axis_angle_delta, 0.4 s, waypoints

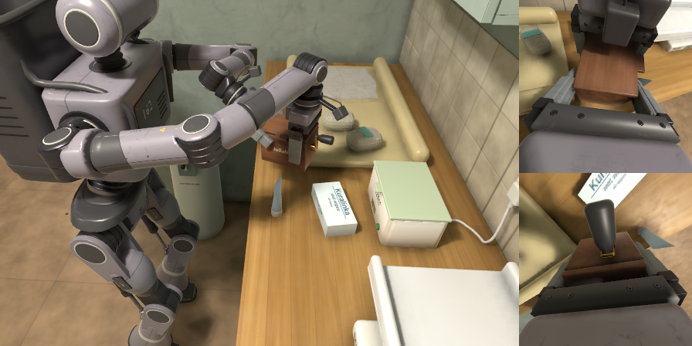R 540 -58 147, 0 0 -100, -37 -93 0, 94. L 469 -30 172, 79 -31 -53, -37 -93 0, 94. Camera 507 -830 708, -8 76 -65, 99 10 0

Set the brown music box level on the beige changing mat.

right position: -0.1 0.0 0.2; rotation: 0.40 0.92 0.03 0.3; gripper: 5.4
left position: 0.8 -0.3 -0.5; rotation: 0.00 -0.91 -0.42 0.1
